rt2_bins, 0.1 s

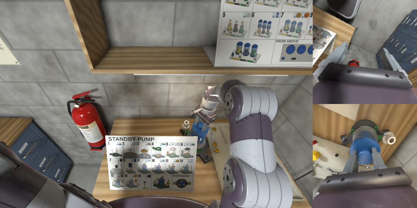R 486 -234 201, 1 1 -100, 85 53 1, 39. L 137 386 216, 0 -1 -100, -30 95 -1, 94. Base. Camera 25 1 804, 72 1 -69, 1 -100 0

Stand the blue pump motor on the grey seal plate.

0 128 128 126 128 128 128 255 128 128 128 128 128 128 0 128 128 128
